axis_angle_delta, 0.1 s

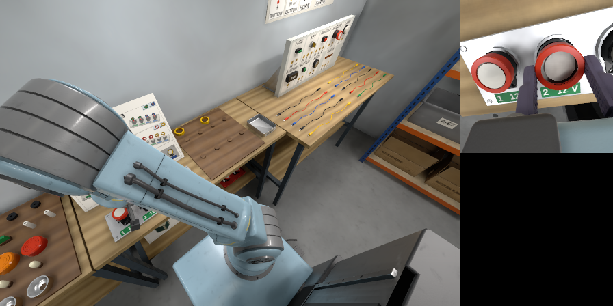R 430 215 861, 33 0 -94, 1 -100 0, 48. Base. Camera -2 135 1466, 49 -41 -77, -65 -76 0

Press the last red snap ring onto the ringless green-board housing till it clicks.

position: 0.0 0.0 0.0; rotation: 0.84 0.50 -0.19 0.3; gripper: 3.6
